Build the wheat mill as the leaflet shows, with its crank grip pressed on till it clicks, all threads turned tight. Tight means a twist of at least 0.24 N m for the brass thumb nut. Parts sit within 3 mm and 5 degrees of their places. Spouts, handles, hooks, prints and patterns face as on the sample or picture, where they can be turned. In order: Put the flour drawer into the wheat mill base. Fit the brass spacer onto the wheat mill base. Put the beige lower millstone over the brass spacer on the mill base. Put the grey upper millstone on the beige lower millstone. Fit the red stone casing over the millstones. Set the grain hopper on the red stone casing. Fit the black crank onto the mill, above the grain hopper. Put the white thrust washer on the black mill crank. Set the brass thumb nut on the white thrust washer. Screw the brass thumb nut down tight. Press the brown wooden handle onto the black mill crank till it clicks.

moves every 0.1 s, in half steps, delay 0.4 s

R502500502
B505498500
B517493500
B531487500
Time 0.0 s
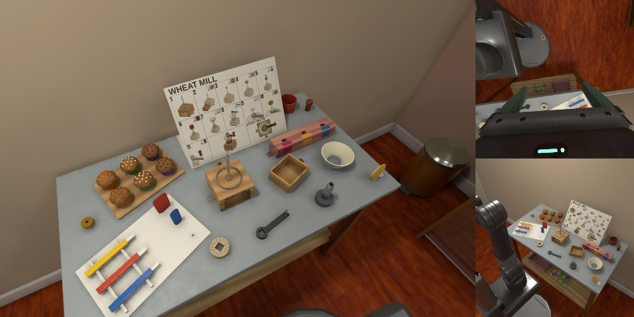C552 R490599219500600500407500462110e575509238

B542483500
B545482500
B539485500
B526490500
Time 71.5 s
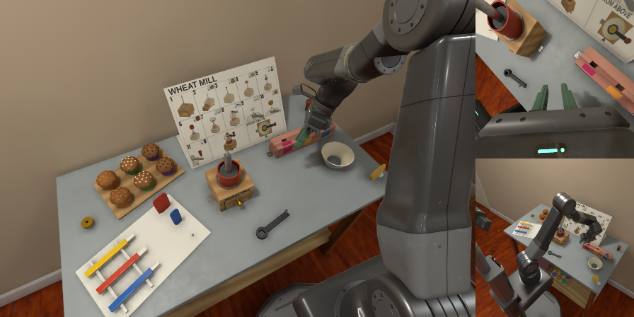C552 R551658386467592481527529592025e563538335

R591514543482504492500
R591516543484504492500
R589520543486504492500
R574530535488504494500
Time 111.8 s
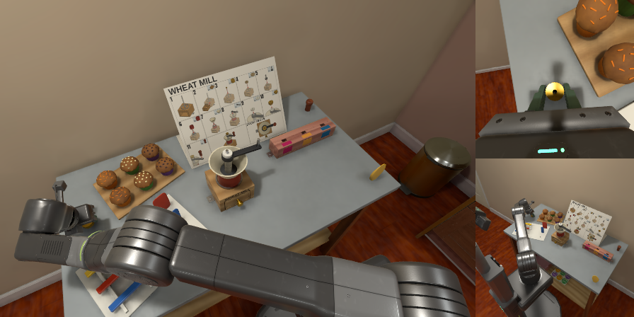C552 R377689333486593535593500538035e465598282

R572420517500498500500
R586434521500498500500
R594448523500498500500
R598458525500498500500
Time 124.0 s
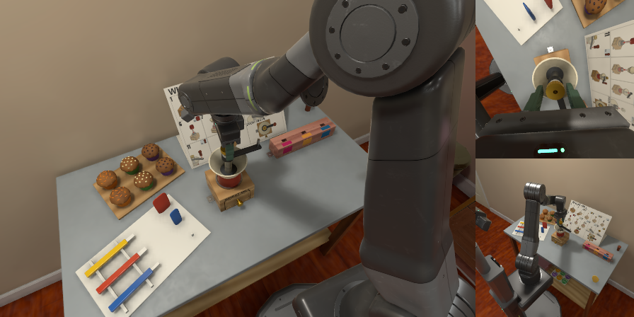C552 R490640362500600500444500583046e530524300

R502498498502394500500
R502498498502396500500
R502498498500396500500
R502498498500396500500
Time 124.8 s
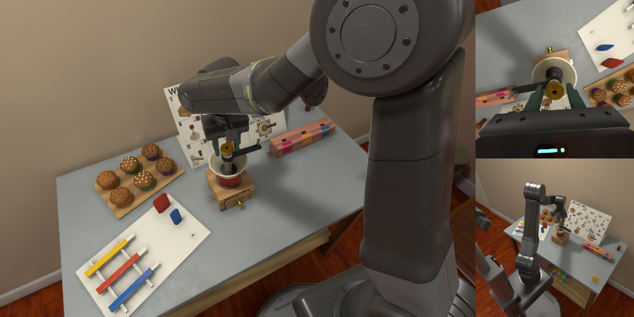C552 R490640362500600500418500443046e530524300

R502498498502396500500
R502498498500396500500
R502498500500396500500
R502498498500396500500
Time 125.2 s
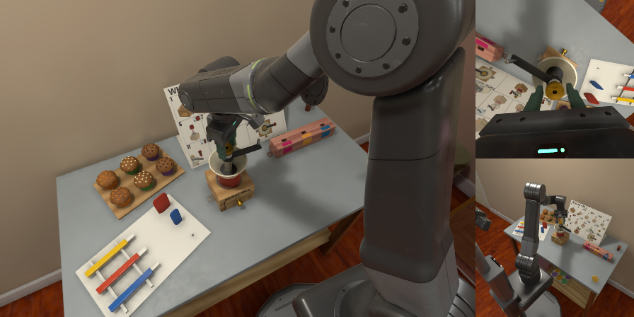C552 R490640362500600500474500404046e530524300

R502498498502394500500
R502498498502394500500
R502498498500396500500
R502498498500396500500
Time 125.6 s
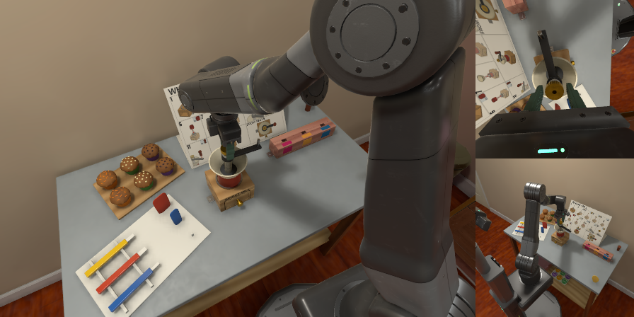C552 R490640362500600500550500414046e530524300

R502498500500396500500
R502498498500398500500
R502498498500406500500
R502498498502422502485
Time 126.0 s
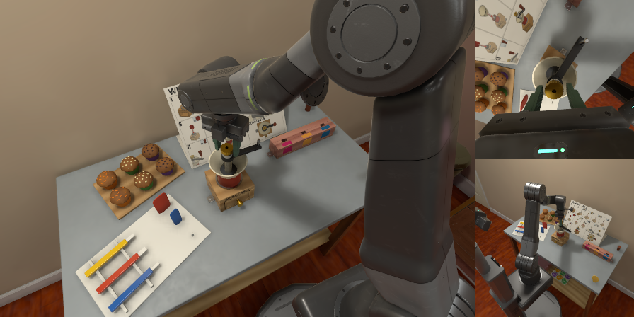C552 R490640362500600500597500476046e530524300

R502498498502452502500
R502498498500478500500
hold
hold
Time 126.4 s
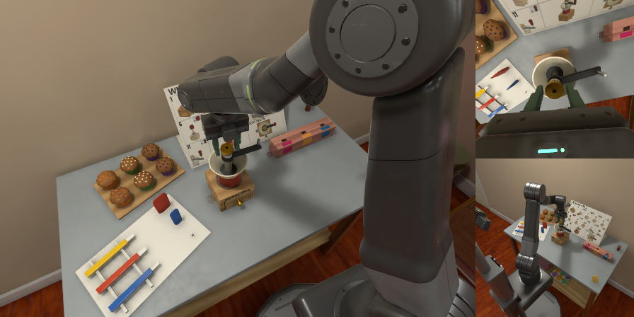C552 R490639362500600500590500544046e530524300

hold
hold
R502500500500532500500
R502500500500568500500
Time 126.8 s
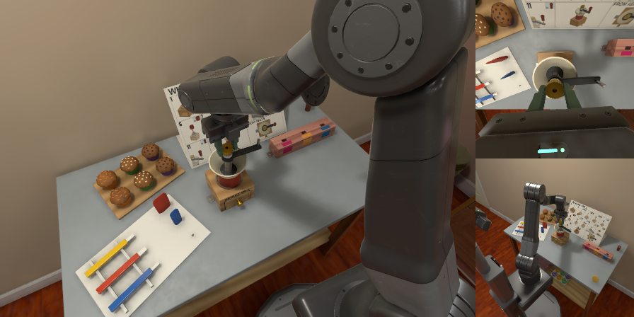C552 R490639362500600500585500552035e531524300

R502500500500590500500
R502500500500600500500
R502500500500604500500
R504500500498604500500
R504500500498604500500
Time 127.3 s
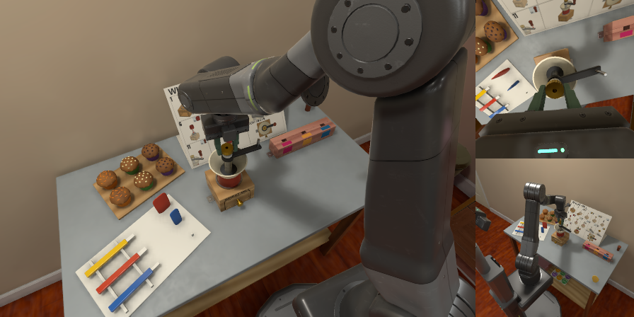C552 R490639362500600500600500503035e530524300

R504500500500600500500
R504500500500576500500
R504500498500550500500
R506500498500538502500
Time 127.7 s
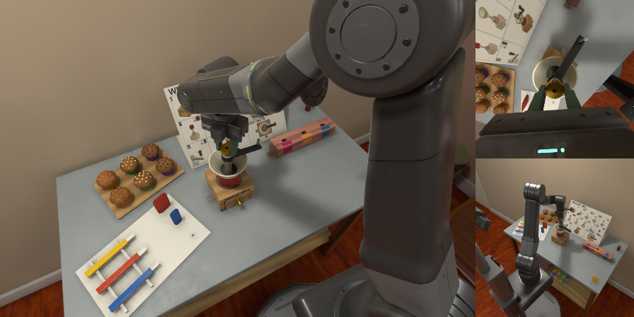C552 R490639362500600500579500439035e530524300

R506500498500536502500
R506500498500534500500
R506500498500538500500
R506500498500564500500
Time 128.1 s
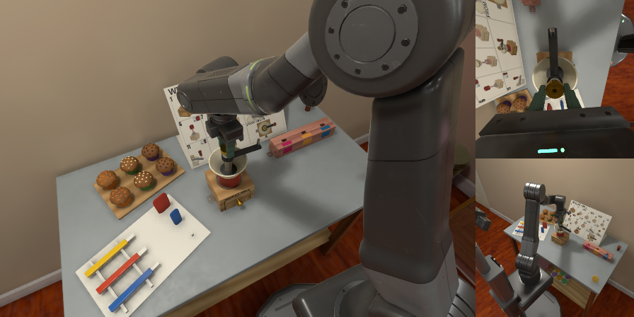C552 R490639362500600500541500409035e530524300

R506500498500590500500
R506500498500602500500
R506500498500600502500
R506500496500576502500
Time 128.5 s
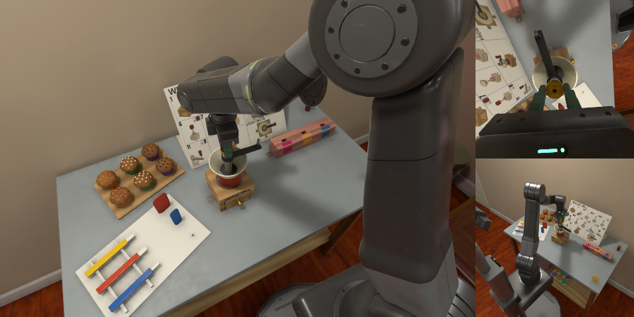C552 R490639362500600500501500400035e530524300

R506500496500550500500
R506500496498538500500
R506500496498534500500
R506500496500534500500
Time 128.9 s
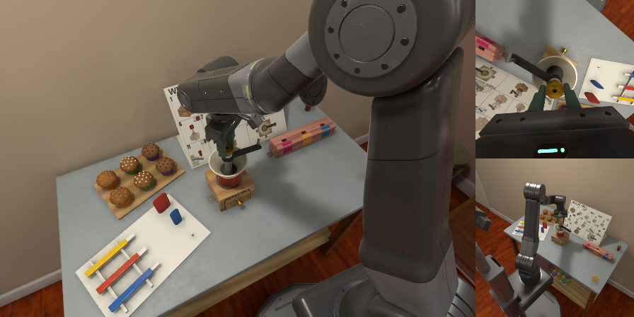C552 R490639362500600501441500419035e530524300

R506500496500540500500
R504500496498564500500
R504500496498584500500
R504500494500572502500
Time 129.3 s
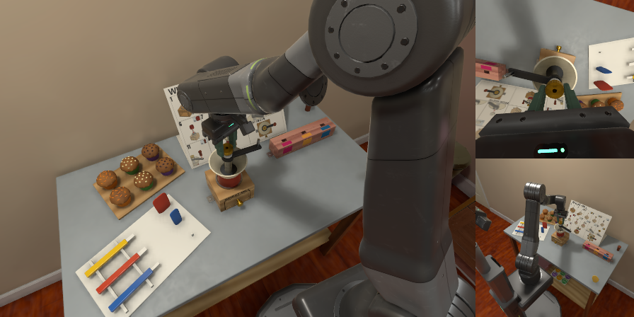C552 R490640362500600501424500435035e530524300

R504500494500550502500
R504500494498538502500
R504500494498534502500
R504500494498534502500
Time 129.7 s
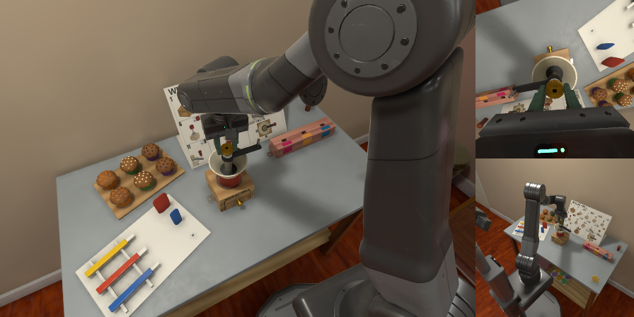C552 R490640362500600501402500481035e530524300

R504500494498540502500
R504500494498564502500
R502500494498586502500
R502500494500572502500
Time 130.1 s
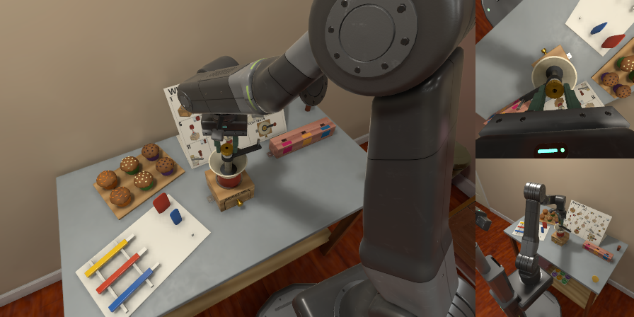C552 R490640362500600501401500513035e530524300

R502500494500548502500
R502500496500538502500
R502500496500536502500
R502500496500534502500
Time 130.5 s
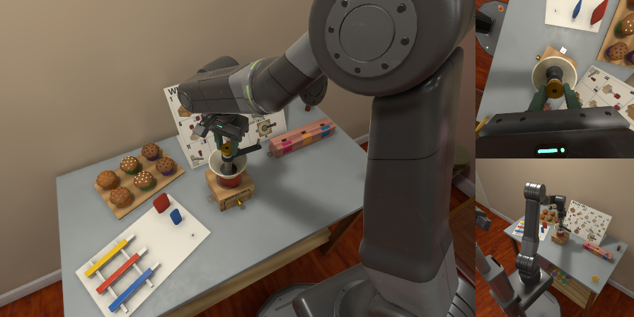C552 R490640362501600500418500557035e530524300

R502500496500534502500
R502500496500534502500
R500500496500534502500
R500500496500534502500
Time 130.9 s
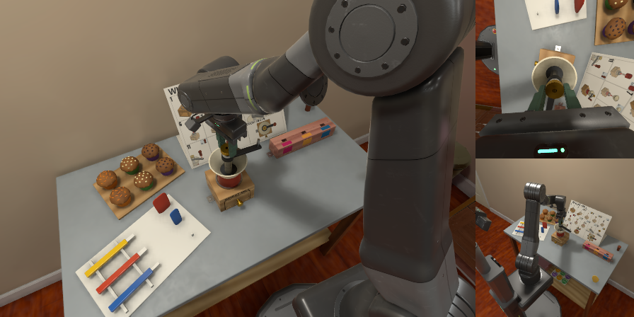C552 R490640362501600500437500577035e530524300

R500500496500534502500
R500500496500534502500
R500500496500536502500
R500500496500536502500
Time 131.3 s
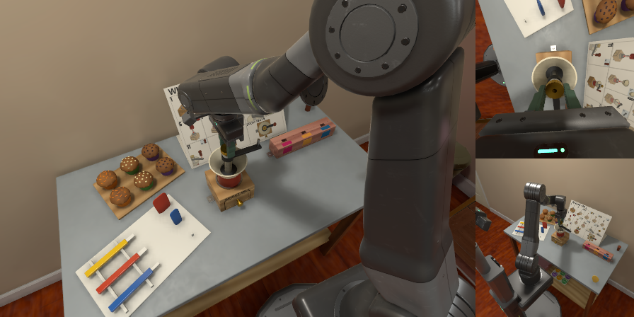C552 R490640362500600500459500591035e530524300

R502498498500496500500
hold
hold
hold
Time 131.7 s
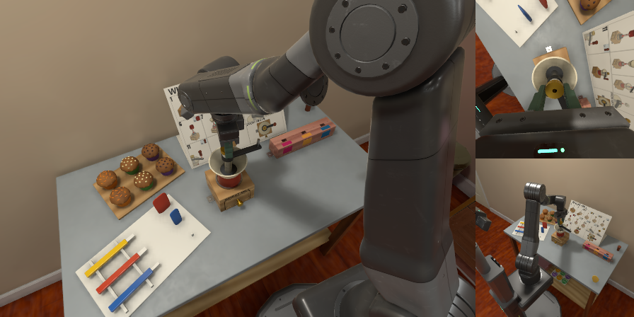C552 R490640362501600500484500599035e530524300

hold
R502498498500524500500
R502498498500550500500
R502498498500566500500
R502498498500572500500
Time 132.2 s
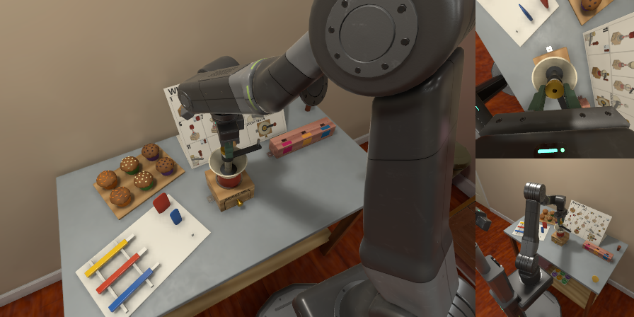C552 R490640362501600500476500597035e530524300

R502498500500568500500
R502498500502558500511
R502498500502538500500
R502498500500516500500
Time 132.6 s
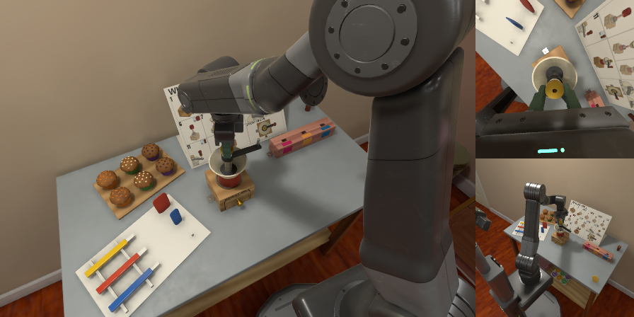C552 R490640362501600500515500599035e530524300

hold
hold
R502498498500500500500
hold
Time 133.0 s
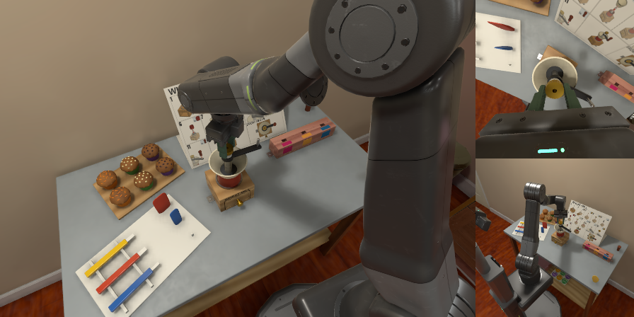C552 R490640362500600500549500587035e530524301

hold
hold
R502500498500466500500
R502500498500432500500
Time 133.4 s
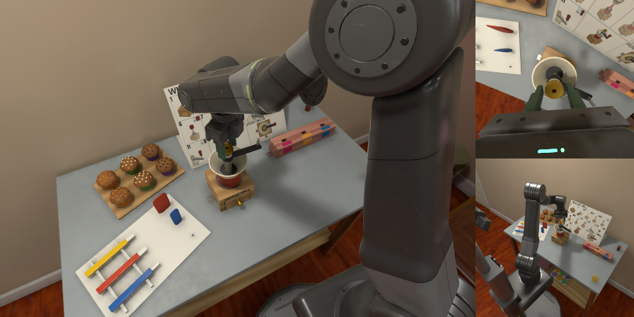C552 R490640362501600500550500587046e530524300

R502498500500412500500
R502498500500402500500
R502498498500396500500
R502498498500396500500
R502498498500396500500
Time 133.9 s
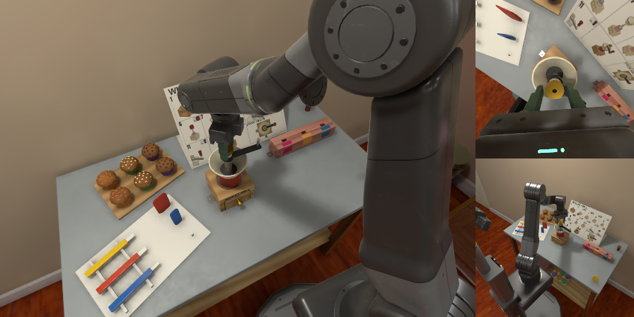C552 R490640362501600500500500600046e530524301

R502498498500396500500
R502498498500394500500
R502498498498394500500
R502500498498396500500
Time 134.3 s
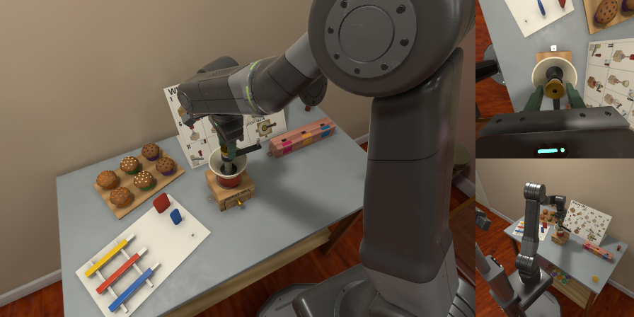C552 R490640362501600500436500577046e530524300

R502500498500396500500
R502498498500396500500
R502498498500396500500
R502498498500396500500
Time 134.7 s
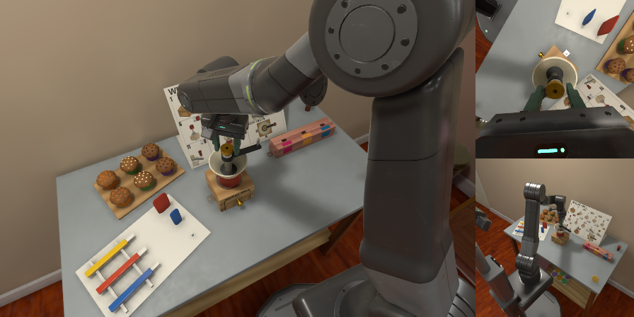C552 R490640362500600500400500498046e530524301

R502498498500396500500
R502498498500396500500
R502498498500396500500
R502498498500394500500
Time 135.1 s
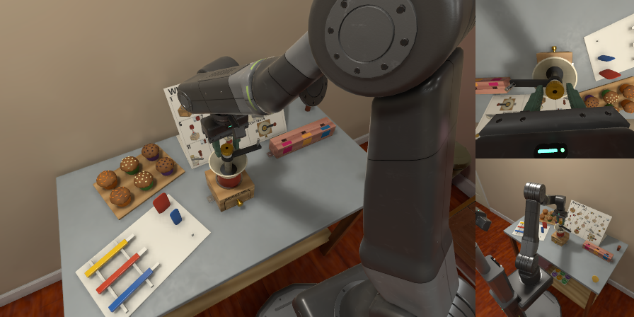C552 R490640362500600500425500434046e530524300

R502498498500394500500
R502498500500396500500
R502498500500396500500
R502500498500396500500
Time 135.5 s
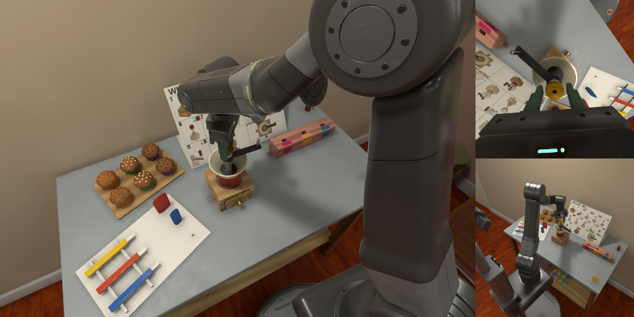C552 R490640362500600500494500400046e530524300

R502500498500396500500
R502498498500396500500
R502498498500396500500
R502498498500396500500
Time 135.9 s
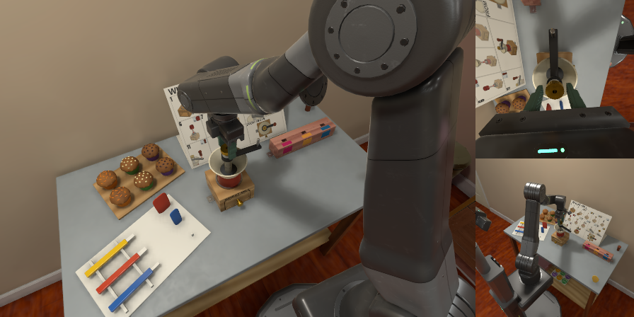C552 R490640362500600500567500426046e530524300

R502498498500396500500
R502498498500406500500
R502498498500422500485
R502498498500450500500
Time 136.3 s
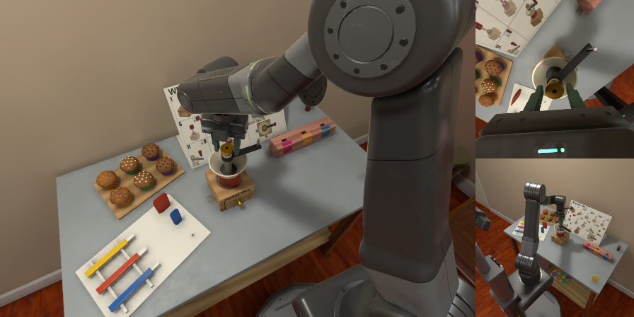C552 R490640362501600500600499506046e530525300

R502498498500478502500
hold
hold
hold
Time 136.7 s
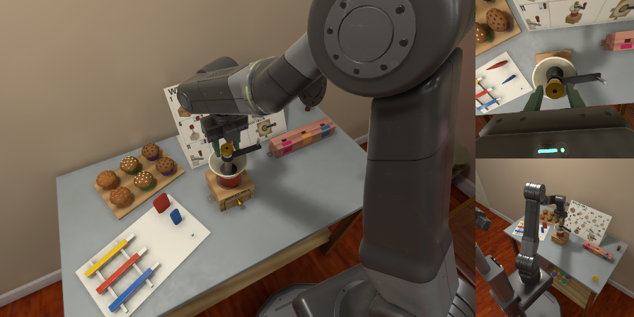C552 R490640362501600500585499552046e530524300

R502500498500500500500
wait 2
R502500498500534500500
R502500498500568500500
R502500498500588500500
R502500498500598500500
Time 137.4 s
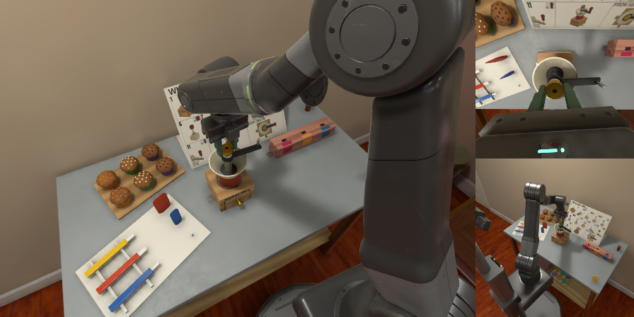C552 R490640362500600500585500553035e530524300

R502500498500604500500
R502500498500604500500
R502500498500604500500
R504500498500606500500
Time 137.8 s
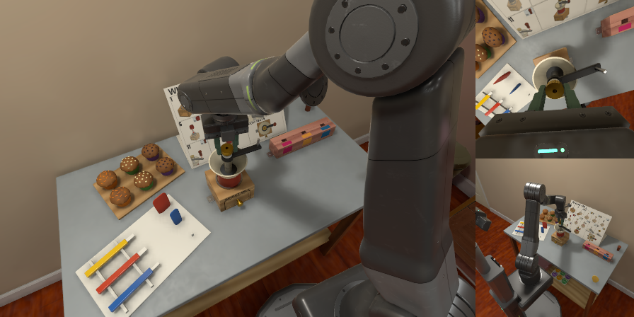C552 R490640362500600500600500503035e530524300

R504500498500606500500
R504500498500604500500
R504500498500604500500
R504500498500604500500
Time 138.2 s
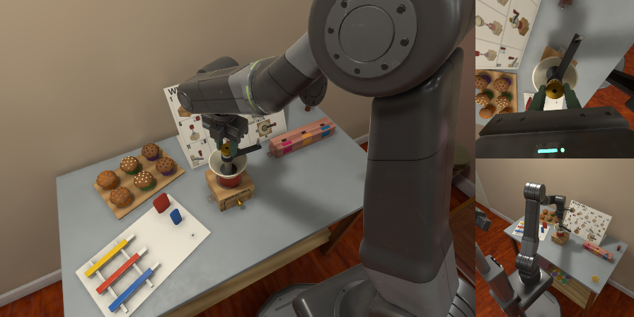C552 R490640362500600500573500431035e530524300

R504500498500604500500
R504500498500606500500
R504500498500606500500
R504500498500604500500
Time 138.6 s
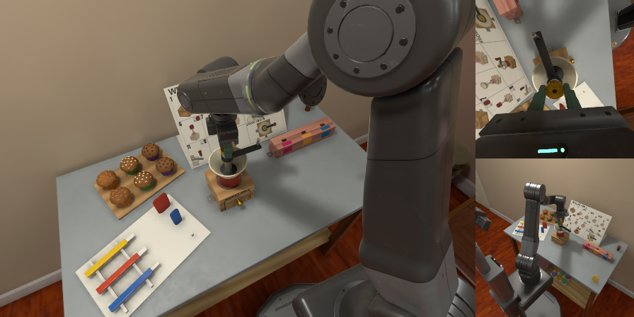C552 R490640362500600500502500400035e530524300

R504500496500604500500
R504500496500606500500
R504500496500606500500
R504500496500604500500
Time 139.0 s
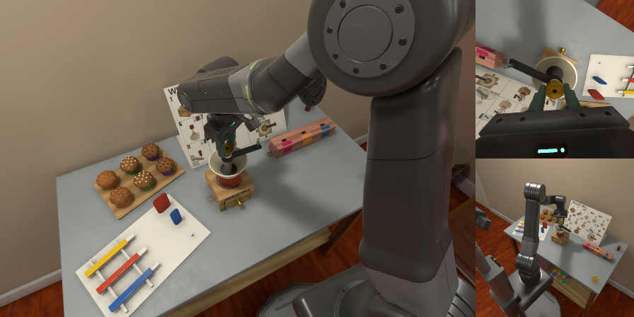C552 R490640362500600500430500429035e530525301

R502500496500604500500
R502500496500604500500
R502500496500604500500
R502500496500606500500
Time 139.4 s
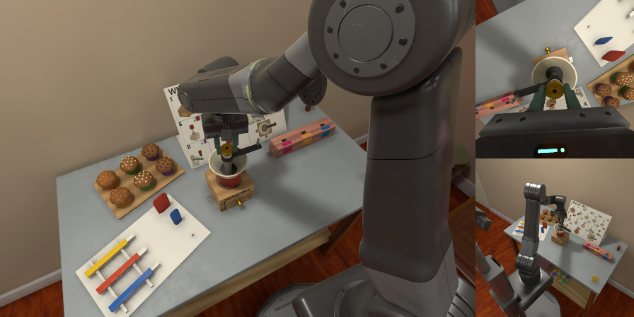C552 R490640362500600500400500500035e530524301

R502500496500606500500
R502500496500604500500
R502500498500604500500
R502500498500602500500
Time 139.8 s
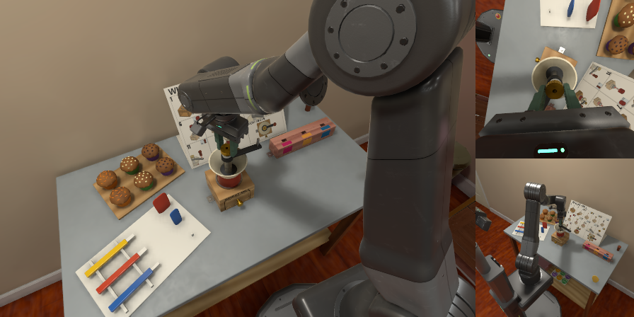C552 R490640362500600500438500578035e530524301

R502500498500594500500
R502500498500580500511
R502498498500550500500
R502498498500522500500
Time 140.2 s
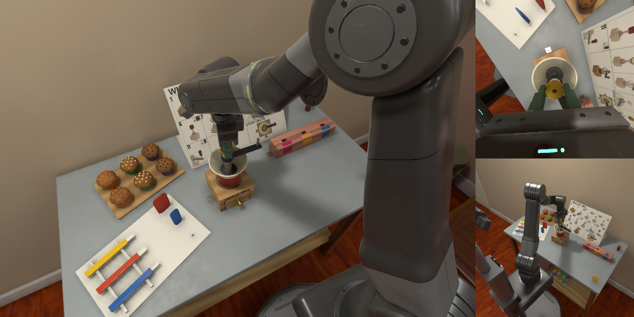C552 R490640362500600500502500600035e530524301

hold
hold
hold
hold
